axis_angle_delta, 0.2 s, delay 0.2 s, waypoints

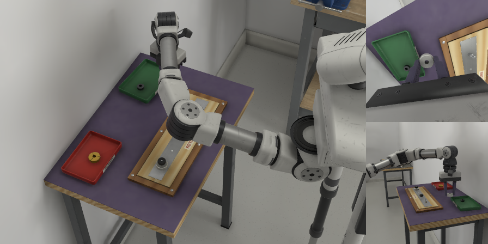R 663 -386 80, 1 -1 -100, -86 52 -2, 35. Base. Camera 492 1043 1496, 6 -65 -75, -100 -6 -3

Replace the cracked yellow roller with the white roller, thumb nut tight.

position: -6.6 6.8 -0.2; rotation: 0.08 0.11 -0.99 3.6; gripper: 2.4
base: 0.0 0.0 0.0
